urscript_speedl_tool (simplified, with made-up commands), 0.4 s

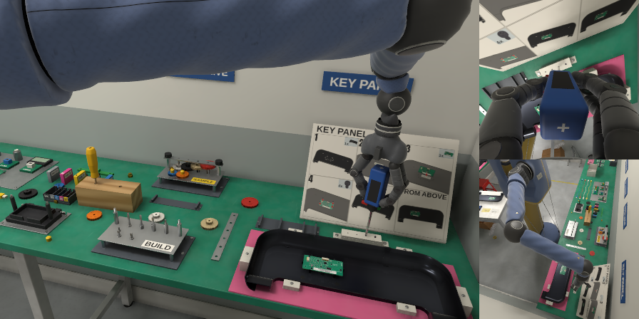R 377 521 837, 2 100 -1, 77 -2 -64, 36, tips 0 -28 176, 15 30 178, -15 30 178. Base. Camera 680, 1 45 89, 100 -2 0

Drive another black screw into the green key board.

speedl(in_tool([0.000, 0.000, 0.000, 0.00, 0.00, 0.00]), a=5)
rq_move(220)
set_thumb([0.000, 0.000, 0.000])
set_index([0.000, 0.000, 0.000])
set_middle([0.000, 0.000, 0.000])
set_base([0.000, 0.000, 0.000])
